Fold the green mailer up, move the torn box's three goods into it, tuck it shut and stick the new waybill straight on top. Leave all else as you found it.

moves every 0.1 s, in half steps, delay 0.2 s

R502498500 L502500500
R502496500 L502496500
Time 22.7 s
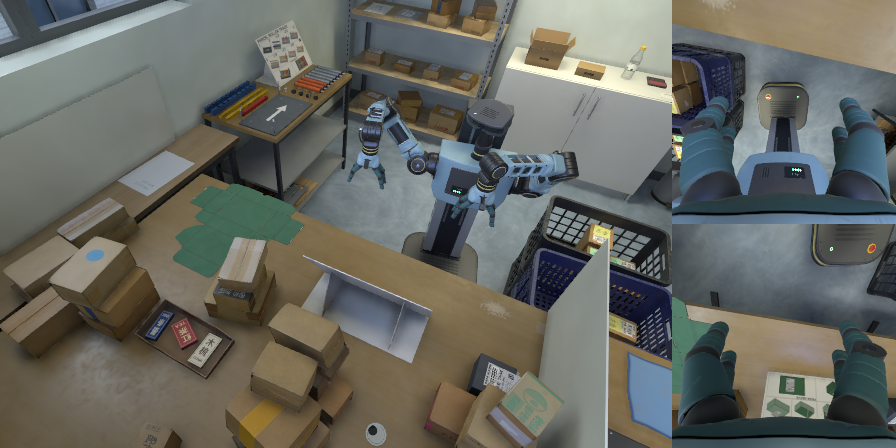C546 R537735538500600500596500471112t519434631i519566631m481566631r481434631e556698610 L629733489500600500404500529112t519566631i519434631m481434631r481566631e700694512

R502488502e500490498 L502488500e498490500
R504478503e500478500 L504478503e500478500
R504464503e500464500 L504464503e500464500
R504452501e498454500 L504452503e500454500
R502440500e498446498 L502440500e498448500
R502430500e501440496 L502430500e496444501
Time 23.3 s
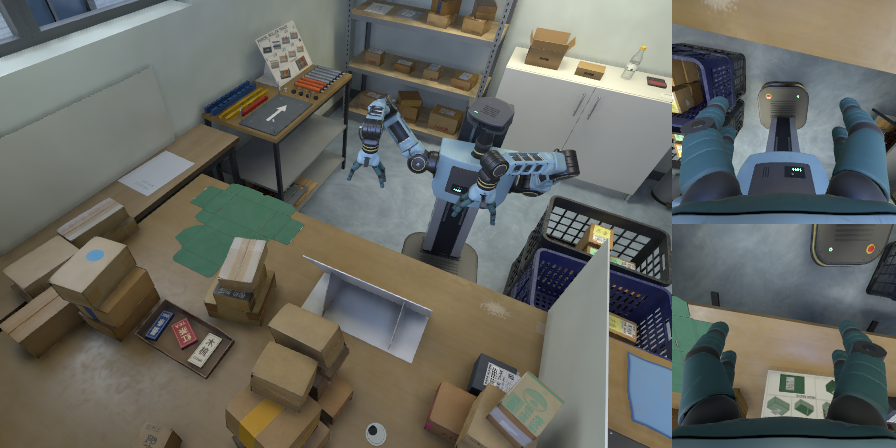C546 R537732538500600500596500471112t519434631i519566631m481566631r481434631e556696609 L629730489500600500404500529112t519566631i519434631m481434631r481566631e700691512

R502432502e501440496 L502434500e496442501
R504434503e500440498 L504436503e498442502
R504438503e500442498 L504440503e498442500
R504442501e500442500 L504442503e500444500
R502442500e498444498 L504444501e498444500
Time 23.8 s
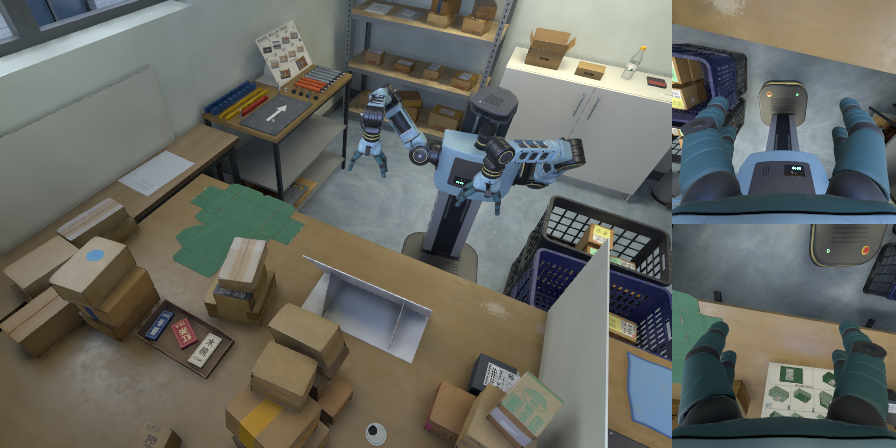C546 R537719538500600500596500471112t519434631i519566631m481566631r481434631e556684609 L629717489500600500404500529112t519566631i519434631m481434631r481566631e700680512

R502446500e498444500 L502446500e500446498
R502444500e498444500 L502444500e498444500
R504442503e500442500 L502442502e498444500
R504438503e500442498 L504440503e498444500
R504442503e500444498 L504442503e500444500
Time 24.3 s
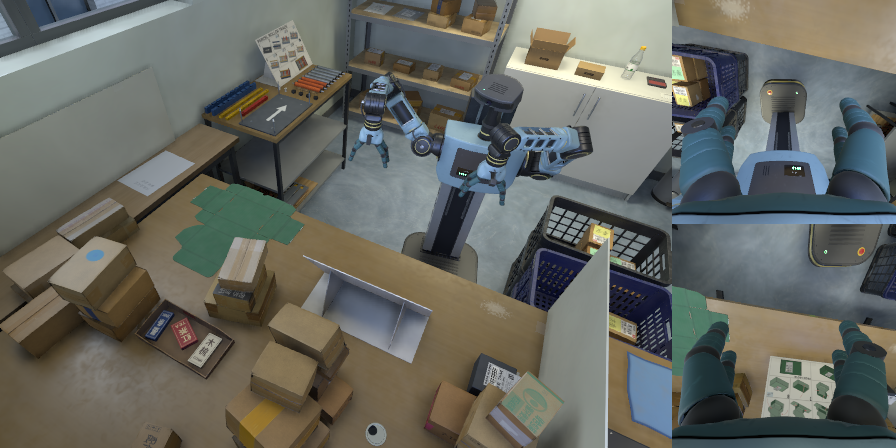C546 R537708538500600500596500471112t519434631i519566631m481566631r481434631e556673609 L629706489500600500404500529112t519566631i519434631m481434631r481566631e700669512

R504442501e498444498 L504442501e500444500
R502444500e498444498 L504444501e498444500
R502444500e498444498 L502444500e498444500
R502442502e500444500 L502444502e498444500
R504442503e500444500 L504444503e498444500
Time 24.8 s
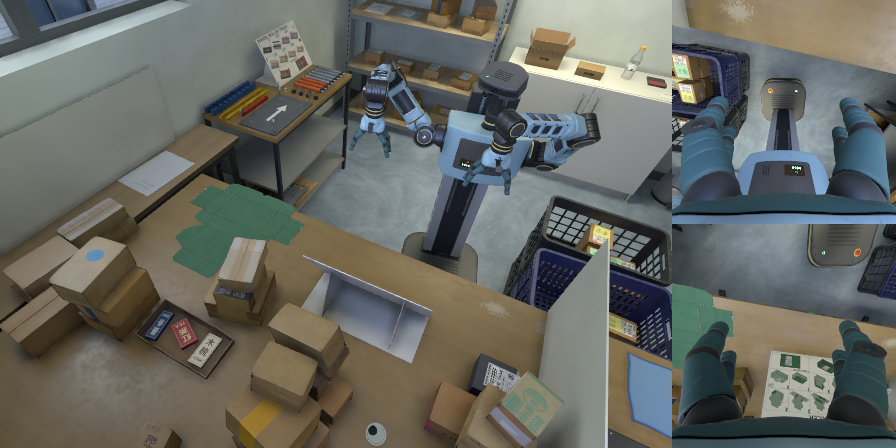C546 R537696538500600500596500471112t519434631i519566631m481566631r481434631e556661609 L629694489500600500404500529112t519566631i519434631m481434631r481566631e700657512

R504442503e500444500 L504442503e498446500
R504444501e500444498 L504444501e500446498
R504446501e498444500 L504446501e498446498
R502450500e498446500 L504452501e500446498
R502460502e498452502 L504460503e503450496
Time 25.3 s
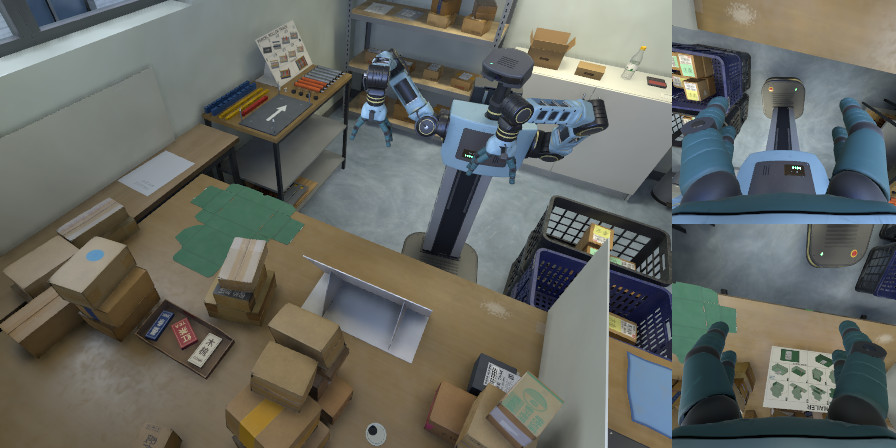C546 R537685538500600500596500471112t519434631i519566631m481566631r481434631e556650609 L629683489500600500404500529112t519566631i519434631m481434631r481566631e700646512

R504470503e498464502 L504472503e500464498
hold
L502492500
hold
hold
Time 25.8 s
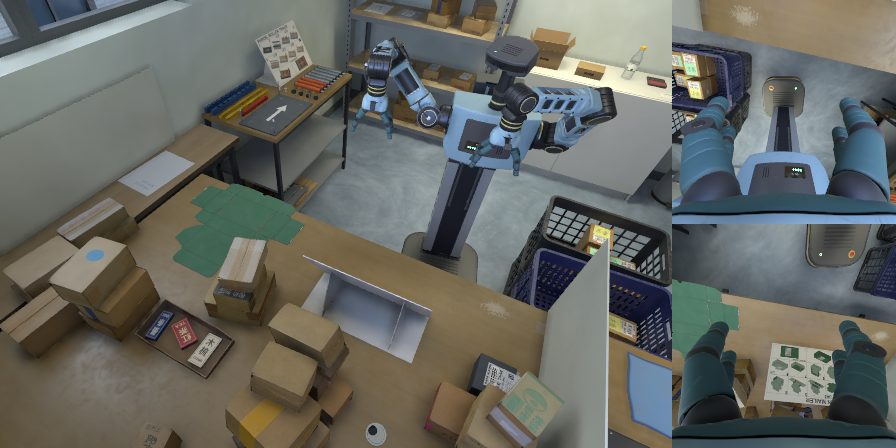C546 R537678538500600500596500471112t519434631i519566631m481566631r481434631e556642610 L629676489500600500404500529112t519566631i519434631m481434631r481566631e700637512

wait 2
R502498502
R493502503498502500500
R478514508493508494500
R456530513488514489500e467542520
R435552517483520482500e450568526
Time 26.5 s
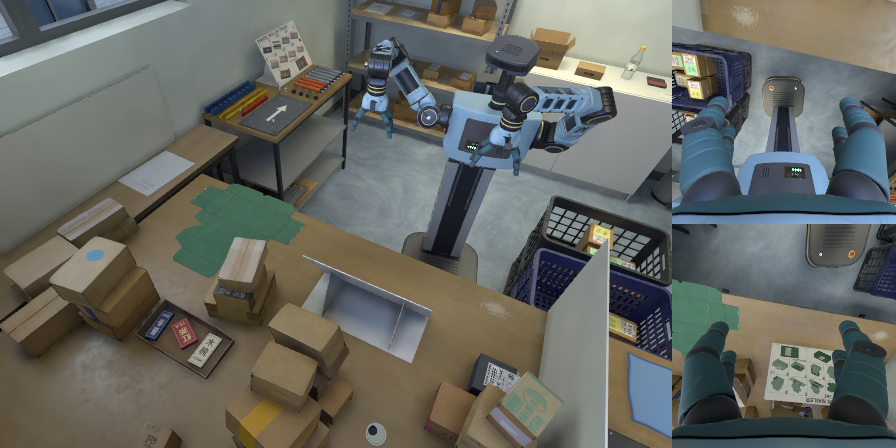C546 R536678538500600500596500471112t519434631i519566631m481566631r481434631e555642610 L629676489500600500404500529112t519566631i519434631m481434631r481566631e700637512

R421582514481526476500e435594528
R420614504480526469500e427618520
R430648482483524464500e422638502
R455676452487518463500e421654476
R489692414491510463500e426662444
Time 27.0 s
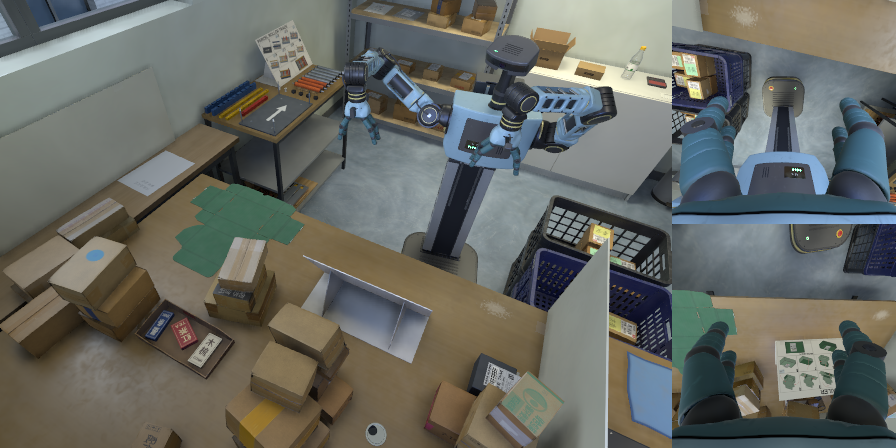C546 R524689540513598488590483459112t519434631i519566631m481566631r481434631e546656615 L628676489500600500404500529112t519566631i519434631m481434631r481566631e700637512

R531696380496500469500e435658411
R571686351501488478500e449648379
R607664336505478487500e469624355
R632636333506470499500e489596345
R645604340504466509500e504562340
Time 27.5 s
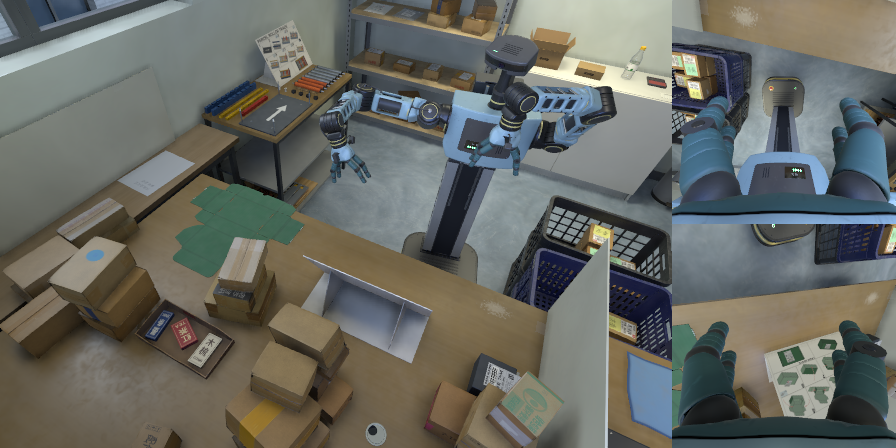C546 R521726523536591481580459455112t519434631i519566631m481566631r481434631e531687604 L628676489500600500404500529112t519566631i519434631m481434631r481566631e700637512

R644574358502464519500e516534350
R629550381499468522500e523512368
R607532408498472522500e526504393
R579518433498478520500e525498417
R551510459497486514500e517496446
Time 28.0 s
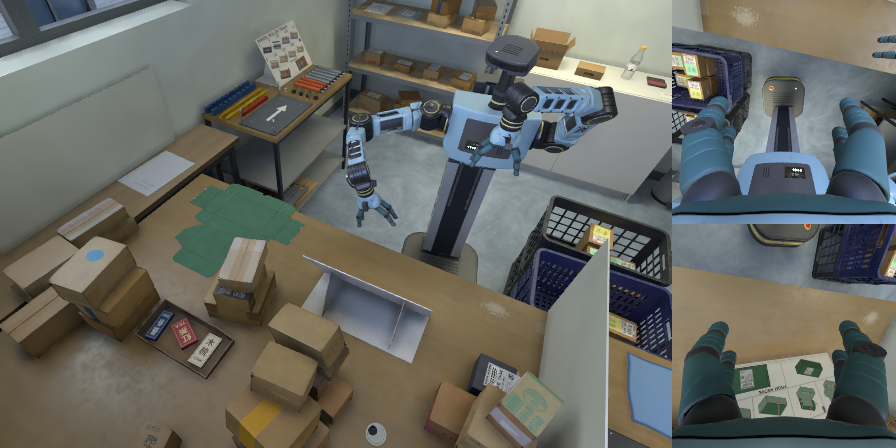C546 R547748493535593493589464472112t519434631i519566631m481566631r481434631e532700574 L629676489500600500404500529112t519566631i519434631m481434631r481566631e700637512

hold
R512500492
hold
hold
hold
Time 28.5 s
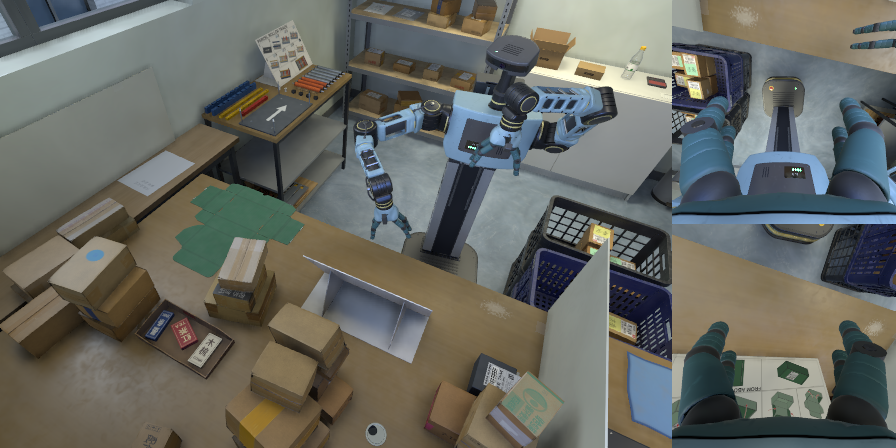C546 R557751484527596495594472482112t519434631i519566631m481566631r481434631e534699563 L629676489500600500404500529112t519566631i519434631m481434631r481566631e700637512

hold
hold
R505498503
R505496505
hold
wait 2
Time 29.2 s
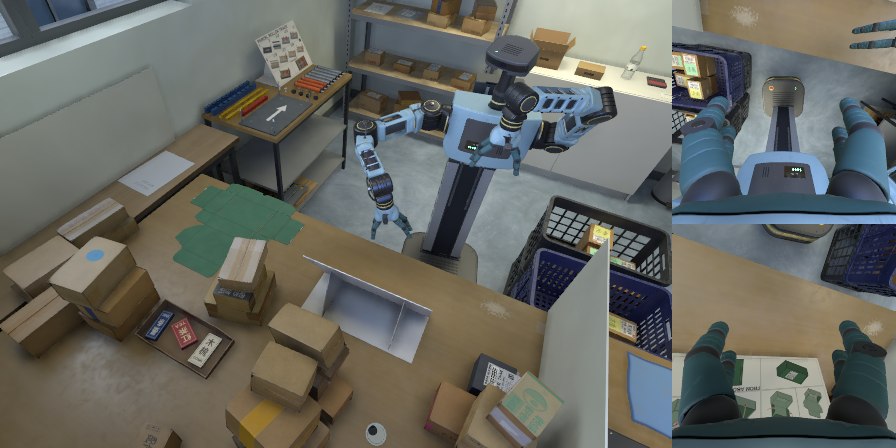C546 R557751484527596495594472482112t519434631i519566631m481566631r481434631e534699563 L629676489500600500404500529112t519566631i519434631m481434631r481566631e700637512

R502502500t500501500i500499500m500499500r500501500 L504500503500498500500t500499500i500501500m500501500r500499500
R502518500t500505500i500495500m500495500r500505500 L504500503500488500500t500495500i500505500m500505500r500495500
R502536500500500502500 L504498503500478500500
R504552501t500505500i500496500m500496500r500504500 L504498503500468500500t500495500i500505500m500505500r500495500
R504554501t500504500i500496500m500496500r500504500 L504498503500466502500t500495500i500505500m500505500r500495500
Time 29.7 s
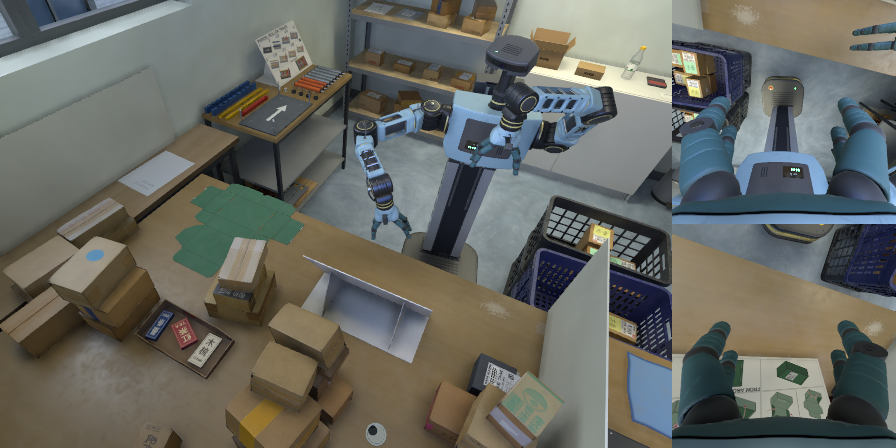C546 R557752484528596495594472482110t519437631i519563631m481563631r481437631e534700563 L629676489500600500404500526110t519563631i519437631m481437631r481563631e700637512

R502542502t500504500i500496500m500496500r500504500 L504500501500474502500t500495500i500505500m500505500r500495500
Rt500504500i500496500m500496500r500504500 L504500501t500495500i500504500m500504500r500496500
Rt500504500i500496500m500496500r500504500 Lt500496500i500504500m500504500r500496500
Rt500504500i500496500m500496500r500504500 Lt500496500i500504500m500504500r500496500
Rt500504500i500496500m500496500r500504500 Lt500496500i500504500m500504500r500496500
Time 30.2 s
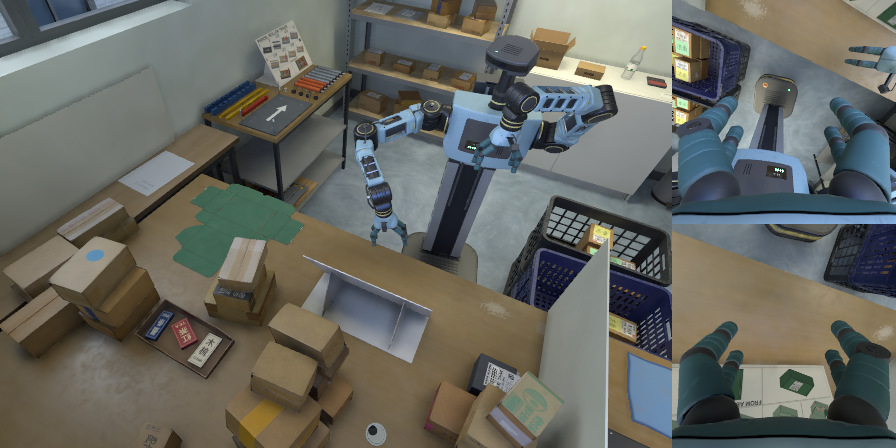C546 R557761484527596495594473482096t519444631i519557632m481557632r481443632e535703563 L629676489499600500400499509095t519555631i519444631m481444631r481556631e700636513

Rt500504500i500496500m500496500r500504500 Lt500496500i500504500m500504500r500496500
Rt500504500i500496500m500496500r500504500 Lt500496500i500504500m500504500r500496500
Rt500504500i500496500m500496500r500504500 Lt500495500i500504500m500504500r500496500
Rt500504500i500496500m500496500r500504500 L505498503t500495500i500504500m500504500r500496500
Rt500504500i500496500m500496500r500504500 Lt500495500i500504500m500504500r500496500
Rt500504500i500496500m500496500r500504500 L505498503t500495500i500504500m500504500r500496500
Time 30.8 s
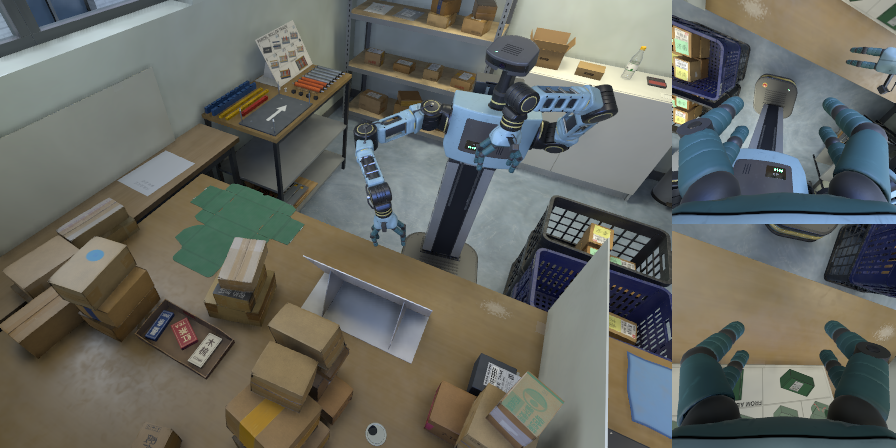C546 R557761484527596495594473482082t519452631i519550631m481550631r481450631e535703563 L629676489499600500400499509080t519547631i519451631m481451631r481550631e700636513

Rt500504500i500496500m500496500r500504500 Lt500495500i500504500m500504500r500496500
Rt500504500i500496500m500496500r500504500 Lt500495500i500504500m500504500r500495500
Rt500504500i500496500m500496500r500504500 Lt500495500i500504500m500504500
Rt500505500i500496500m500496500r500504500 Lt500495500i500505500m500505500r500495500
Rt500504500i500496500m500496500r500504500 Lt500495500i500505500m500505500r500495500
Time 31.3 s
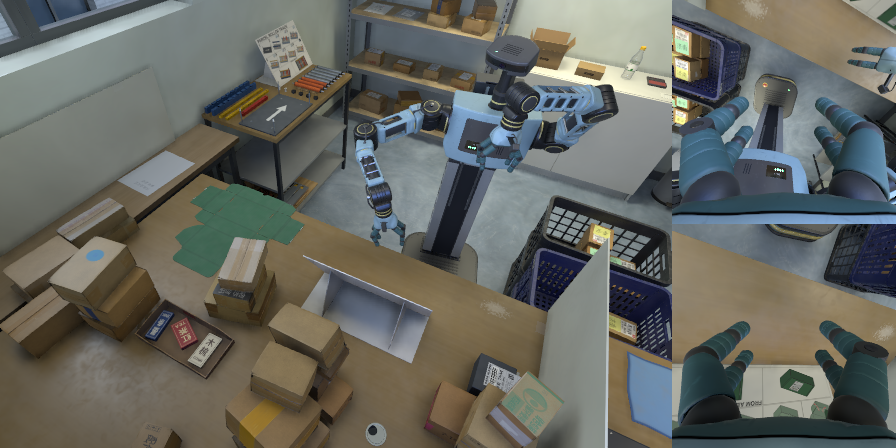C546 R557761484527596495594473482071t519458631i519545631m481545631r481455631e535703563 L629676489499600500400499509067t519540631i519456631m481456631r481544631e701636513

Rt500505500i500496500m500496500r500504500 Lt500495500i500505500m500505500r500495500
Rt500505500i500496500m500496500r500504500 Lt500495500i500505500m500505500r500495500 B501496499
Rt500505500i500496500m500496500r500504500 Lt500495500i500505500m500505500r500495500 B502491498
Rt500505500i500496500m500496500r500504500 Lt500495500i500505500m500505500r500495500 B503485496
Rt500505500i500495500m500495500r500505500 Lt500495500i500505500m500505500r500495500 B503479495
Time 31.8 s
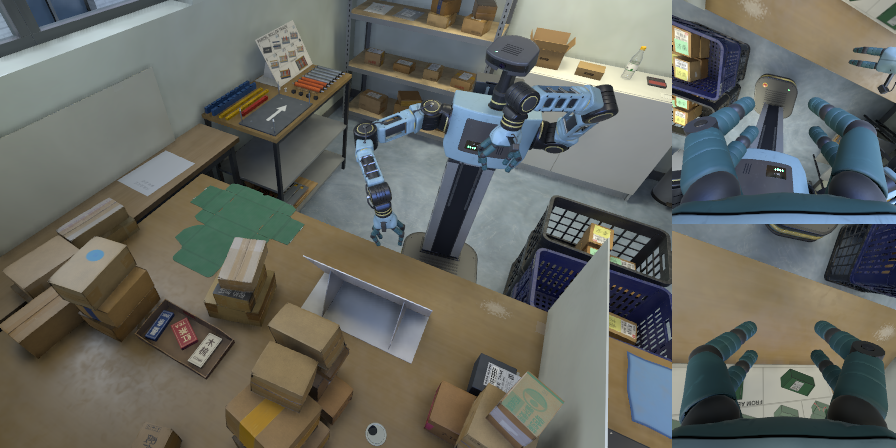C546 R557760484527596495594473482058t519465631i519539631m481539631r481461631e534703563 L628676489499600500400499509053t519532631i519463631m481463631r481537631e700636513

Rt500505500i500495500m500495500r500505500 Lt500495500i500505500m500505500r500495500 B504474494
R499498504500500500500t500505500i500495500m500495500r500505500 Lt500495500i500505500m500505500r500495500 B506470493
R502498502t500506500i500495500m500495500r500505500 Lt500495500i500505500m500505500r500495500 B507465491
Rt500506500i500495500m500495500r500505500 Lt500495500i500505500m500505500r500495500 B507460490
Rt500506500i500494500m500494500r500506500 Lt500495500i500506500m500506500r500495500 B508456489
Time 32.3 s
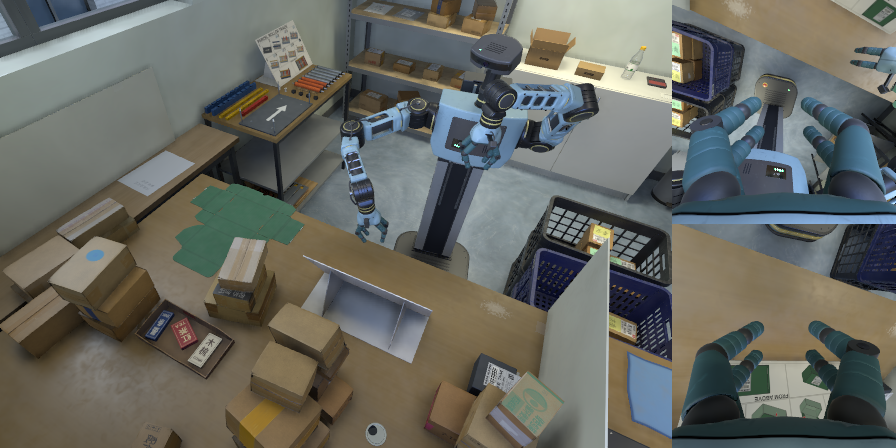C546 R541760488526596494594473479044t519472631i519533631m481533631r481467631e522703567 L612676492499600500401499511039t519524631i519469631m481469631r481530631e686636514

Rt500506500i500494500m500494500r500506500 Lt500494500i500506500m500506500r500494500 B508453488
Rt500506500i500494500m500494500r500506500 Lt500494500i500506500m500506500r500494500 B509449488
Rt500506500i500494500m500494500r500506500 Lt500494500i500506500m500506500r500494500 B509445487
Rt500506500i500494500m500494500r500506500 Lt500494500i500506500m500506500r500494500 B510442486
Rt500506500i500494500m500494500r500506500 Lt500494500i500506500m500506500r500494500 B510441485
